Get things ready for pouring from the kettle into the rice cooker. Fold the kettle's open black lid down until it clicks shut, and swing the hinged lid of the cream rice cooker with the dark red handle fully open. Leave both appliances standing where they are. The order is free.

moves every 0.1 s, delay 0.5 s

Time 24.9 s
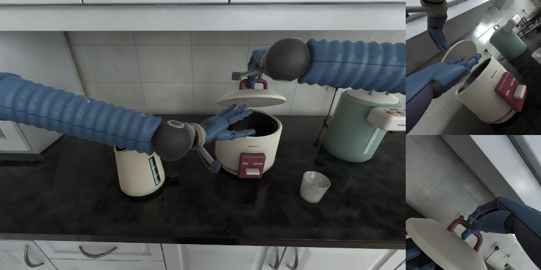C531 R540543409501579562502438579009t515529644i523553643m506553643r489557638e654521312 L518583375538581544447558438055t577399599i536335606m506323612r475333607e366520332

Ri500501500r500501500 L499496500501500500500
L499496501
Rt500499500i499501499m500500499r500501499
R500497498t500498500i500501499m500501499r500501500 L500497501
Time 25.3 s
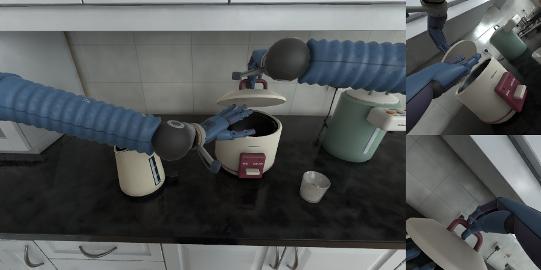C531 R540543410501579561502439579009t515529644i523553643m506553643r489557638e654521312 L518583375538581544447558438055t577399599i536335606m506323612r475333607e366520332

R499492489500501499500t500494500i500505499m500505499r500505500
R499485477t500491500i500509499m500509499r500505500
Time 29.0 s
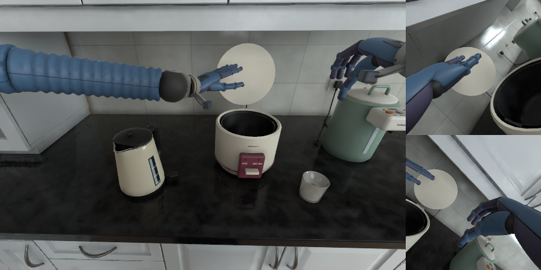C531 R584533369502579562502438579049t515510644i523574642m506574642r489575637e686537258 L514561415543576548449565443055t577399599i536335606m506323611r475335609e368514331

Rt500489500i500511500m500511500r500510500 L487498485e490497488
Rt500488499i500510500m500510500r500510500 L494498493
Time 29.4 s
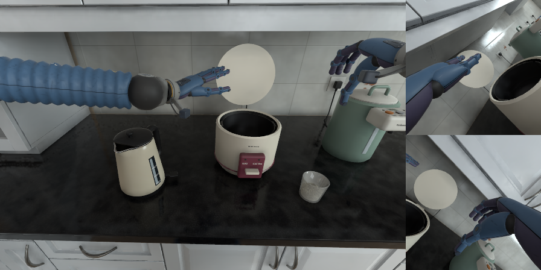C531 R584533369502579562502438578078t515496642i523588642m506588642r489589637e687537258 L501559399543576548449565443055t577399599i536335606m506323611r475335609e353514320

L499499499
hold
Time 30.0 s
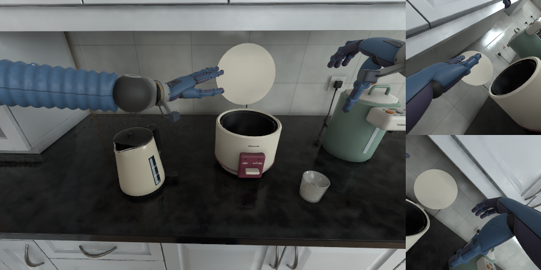C531 R584533369502579562502438579116t515476640i523609642m506609642r489610638e687537258 L497559394543576548449565443055t577399599i536335606m506323611r475335609e348513313

hold
hold
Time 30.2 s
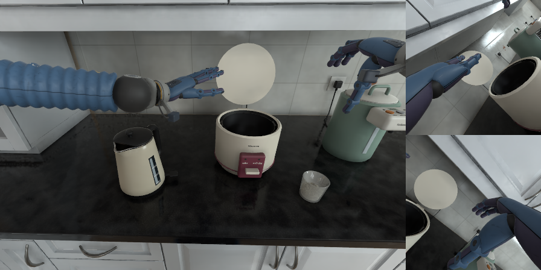C531 R584533369502579562502438579116t515474639i523610642m506610642r489611638e687537258 L497559394543576548449564443055t577399599i536335606m506323611r475335609e348513313

hold
hold
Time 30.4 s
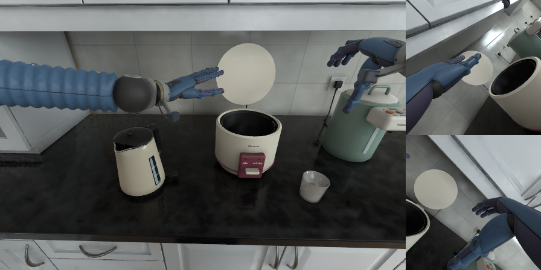C531 R584533369502579562502438579116t515473638i523611642m506610642r489612638e687537258 L497559394543576548449564443055t577399599i536335606m506323611r475335609e348513313

hold
hold
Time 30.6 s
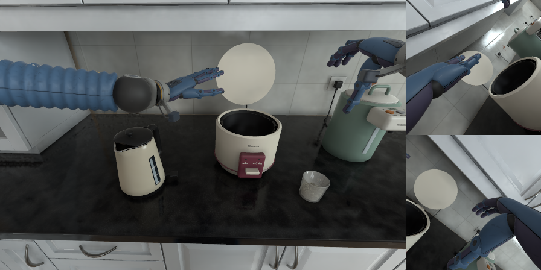C531 R584533369502579562502438579116t515473638i523611642m506610642r489612638e687537258 L497559394543576548449564443055t577399599i536335606m506323611r475335609e348513313

hold
hold
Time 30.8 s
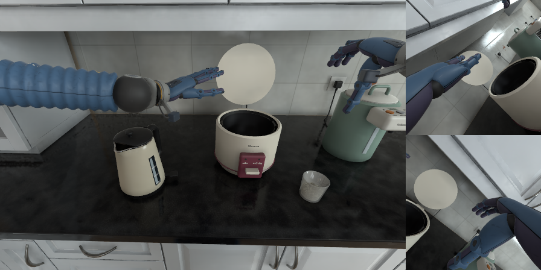C531 R584533369502579562502438579116t515473638i523611642m506610642r489612638e687537258 L497559394543576548449564443055t577399599i536335606m506323611r475335609e348513313

done
